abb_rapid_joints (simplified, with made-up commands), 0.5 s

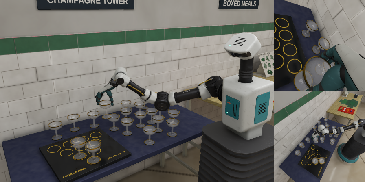R joints 58 41 71 17 -92 17, 571 -591 249, -1 0 -100, 80 -59 -1, 81, tips 16 0 126, 21 97 127, 4 96 126, -12 97 122, -28 95 107. Torso joints 261. Base. Camera 1000 762 825, -41 -85 -33, -90 44 0
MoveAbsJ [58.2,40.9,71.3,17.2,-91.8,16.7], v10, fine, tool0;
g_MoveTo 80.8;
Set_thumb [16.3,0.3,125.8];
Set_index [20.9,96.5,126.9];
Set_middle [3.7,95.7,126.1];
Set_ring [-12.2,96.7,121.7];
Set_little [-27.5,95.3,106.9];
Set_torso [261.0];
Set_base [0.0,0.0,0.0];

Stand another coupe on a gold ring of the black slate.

MoveAbsJ [57.6,41.6,71.8,18.4,-91.4,17.1], v400, fine, tool0;
g_MoveTo 66.3;
Set_thumb [16.3,32.3,125.8];
Set_index [19.4,78.5,128.9];
Set_middle [4.6,87.4,125.7];
Set_ring [-12.2,96.5,121.7];
Set_little [-27.8,96.9,106.7];
Set_base [27.6,40.9,8.0];
